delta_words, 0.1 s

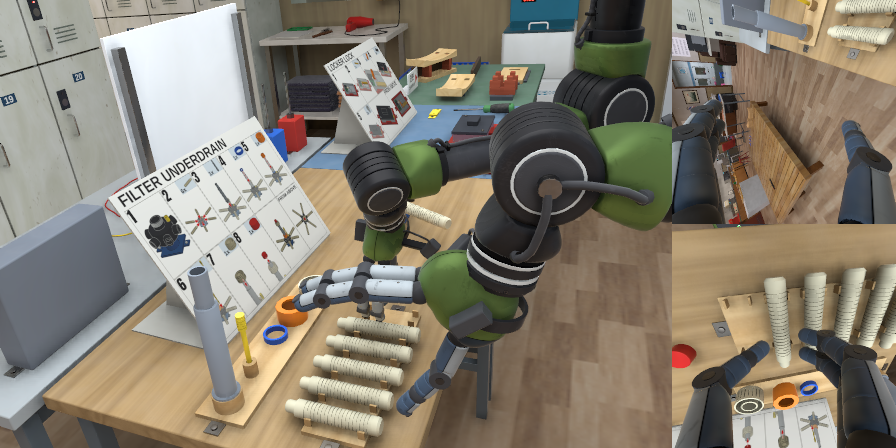R 17 521 737, -15 98 -10, -37 -15 -92, 31, tips 0 -25 145, 12 24 146, -12 24 146. L -8 344 417, -81 56 18, 55 83 -12, 126, tips 0 75 145, 12 -74 147, -12 -74 147. Base. Camera 590, -4 45 89, 100 10 0

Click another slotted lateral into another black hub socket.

R left 1 near 2 tipaway 0 close 1t500500500i500500500m500500500 L right 0i500500500m500500500 B500500500
